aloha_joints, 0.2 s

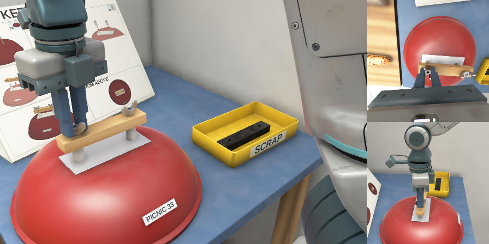R joints -38 15 -37 116 12 53 167, 474 46 153, -1 0 -100, 14 -99 -1, 14. Torso joints 451. Base. Camera 50 234 408, 62 -61 -49, -70 -72 2
[-0.671, 0.268, -0.649, 2.019, 0.209, 0.926, 2.914, 0.13, 0.451, 0.000, 0.000, 0.000]

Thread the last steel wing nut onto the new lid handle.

[-0.609, 0.258, -0.574, 2.020, 0.177, 0.920, 2.550, 0.42, 0.450, 0.000, 0.000, 0.001]
